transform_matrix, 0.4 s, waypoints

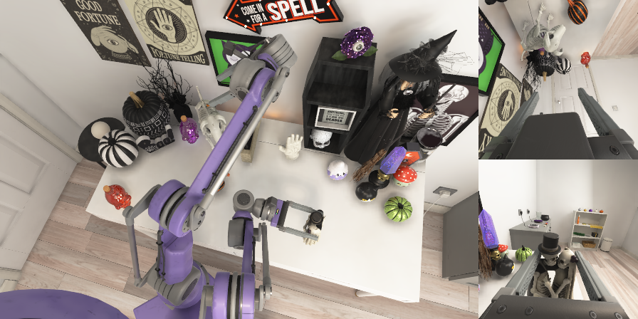R 415 101 221, 68 -73 -10, -73 -68 0, 66. L 338 526 494, -55 49 -67, -66 -75 0, 80. Camera 190 -41 1213, 12 42 -90, 87 -49 -11
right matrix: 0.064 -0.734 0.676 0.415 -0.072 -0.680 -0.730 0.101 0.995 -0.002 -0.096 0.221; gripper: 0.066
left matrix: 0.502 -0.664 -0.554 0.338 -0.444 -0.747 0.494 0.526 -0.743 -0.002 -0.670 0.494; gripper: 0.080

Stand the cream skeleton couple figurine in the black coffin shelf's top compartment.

right matrix: 0.061 -0.733 0.677 0.412 -0.075 -0.680 -0.730 0.102 0.995 -0.006 -0.096 0.224; gripper: 0.057
left matrix: 0.505 -0.664 -0.552 0.334 -0.444 -0.748 0.493 0.527 -0.740 -0.004 -0.673 0.496
